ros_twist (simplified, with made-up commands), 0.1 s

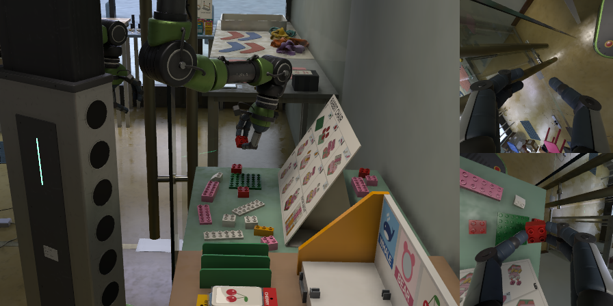R 359 -233 901, 23 56 -80, 63 54 56, 25, tips 0 -21 144, 12 21 146, -12 21 146. L 338 165 953, 52 -11 -85, -83 18 -53, 41, tips 0 29 145, 12 -28 147, -12 -28 147. Base. Camera -918 -897 1436, 81 45 -37, 49 -87 2

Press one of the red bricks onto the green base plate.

right_twist: {linear: {x: -0.003, y: 0.004, z: 0.002}, angular: {x: 0.00, y: 0.00, z: 0.00}}
right_gripper: {position: 0.010}
right_thumb: {thumb_x: 0.000, thumb_y: 0.000, thumb_z: 0.000}
right_index: {index_x: 0.000, index_y: 0.000, index_z: 0.000}
right_middle: {middle_x: 0.000, middle_y: 0.000, middle_z: 0.000}
left_twist: {linear: {x: -0.003, y: 0.004, z: 0.001}, angular: {x: 0.00, y: 0.00, z: 0.00}}
left_gripper: {position: 0.041}
left_thumb: {thumb_x: 0.000, thumb_y: 0.000, thumb_z: 0.000}
left_index: {index_x: 0.000, index_y: 0.000, index_z: 0.000}
left_middle: {middle_x: 0.000, middle_y: 0.000, middle_z: 0.000}
cmd_vel: {linear: {x: 0.125, y: -0.045}, angular: {z: 0.30}}
